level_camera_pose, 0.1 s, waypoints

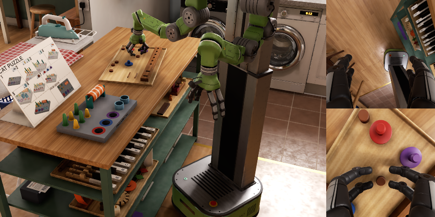R -159 994 2246, -10 98 18, 88 0 48, 33, tips 18 -24 131, 18 25 130, -18 25 131, -18 -25 131. L 170 790 1287, 0 100 0, -58 0 82, 126, tips 18 74 147, 18 -74 147, -18 -74 147, -18 74 147. Base. Camera 1016, 0 53 85, 100 -1 0
R460748812490598518588500548033t500500500i500500500m500500500r500500500 L543697572500600500442500582126t500500500i500500500m500500500r500500500 B500500500

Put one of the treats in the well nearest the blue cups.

R460751812490598518588500548027i500495500m500495500r500505500 L543697571500600500442500582126 B500499500
